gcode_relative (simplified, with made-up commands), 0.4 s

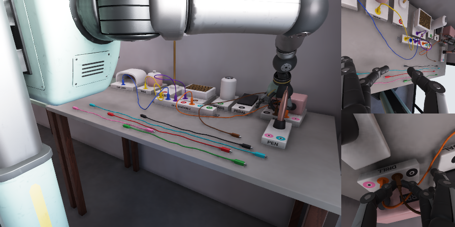R 712 -440 835, 41 1 -91, 25 96 12, 4, tips 0 -10 143, 23 78 145, 0 11 145, -23 78 145. L 479 277 1024, 32 -46 -83, 0 -88 48, 40, tips 0 30 145, 23 -100 132, 0 -28 147, -23 -102 129. Base. Camera -255 -529 1180, 77 50 -39, 54 -84 -1

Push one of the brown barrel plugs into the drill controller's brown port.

T1 G91 G1 X0.5 Y0.4 Z-2.2 A0.0 B0.0 C0.0 S0.0
T2 G91 G1 X0.0 Y0.0 Z0.3 A0.0 B0.0 C0.0 S40.2
